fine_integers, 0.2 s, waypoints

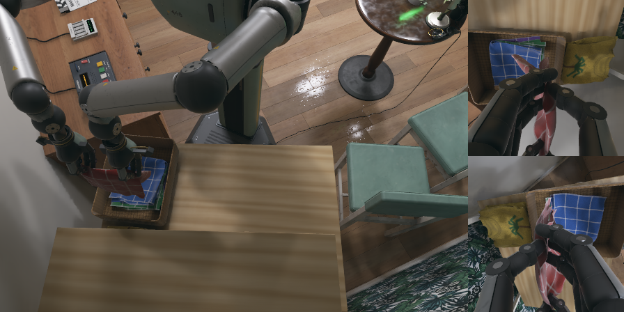R 602 -179 1068, 18 6 -98, -93 -33 -19, 1, tips 0 -9 143, 23 -4 145, 0 9 147, -23 3 145. L 552 -37 1067, 17 7 -98, 93 32 18, 0, tips 0 11 144, 23 5 144, 0 -7 148, -23 1 145. Base. Camera 702 418 2008, -33 -19 -93, -44 90 -3
60215,-17858,106842,-24363,17255,-1633,99,0,-929,14298,2303,-438,14452,0,940,14734,-2303,262,14550,55214,-3671,106709,17594,24742,2395,48,0,1113,14385,2303,517,14361,0,-705,14754,-2303,95,14496,0,0,0

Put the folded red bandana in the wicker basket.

60842,-17786,106030,-24368,17429,-1634,0,0,-335,14003,2303,-614,14397,0,130,14397,-2303,-70,14392,55942,-3611,105919,17687,24677,2227,0,0,308,14030,2303,505,14359,0,109,14348,-2303,342,14377,0,-16,-4
